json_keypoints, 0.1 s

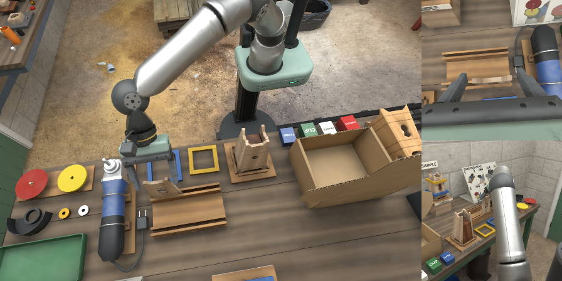R 593 -464 173, 57 0 -82, 0 -100 0, 87. Base. Camera 796 -323 712, -48 3 -87, 15 99 -5
{"arm": {"points": [524.8, -464.4, 271.6, 593.4, -410.6, 173.3, 593.4, -517.7, 172.9]}, "base": [0.0, 0.0, 0.000]}

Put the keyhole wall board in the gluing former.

{"arm": {"points": [527.6, -464.2, 263.0, 595.6, -411.0, 163.9, 595.6, -518.1, 164.3]}, "base": [0.0, 0.2, 0.000]}
